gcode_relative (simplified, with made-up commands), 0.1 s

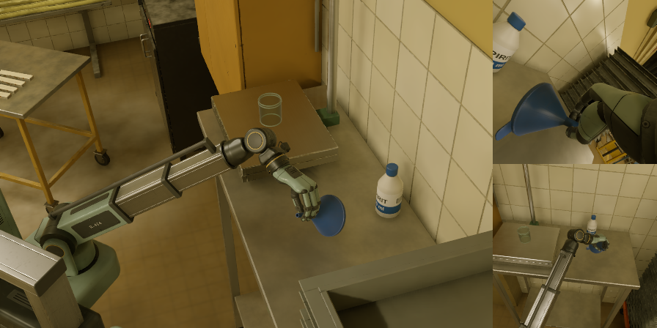R 256 -749 129, -30 -30 -91, -15 -92 36, 12, tips 15 30 124, 21 59 124, 4 55 126, -12 54 121. Camera -800 -1262 1302, 64 42 -65, 50 -86 -7

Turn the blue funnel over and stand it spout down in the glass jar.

G91 G1 X7.2 Y11.1 Z-9.5 A-2.3 B-5.6 C0.5 S0.0
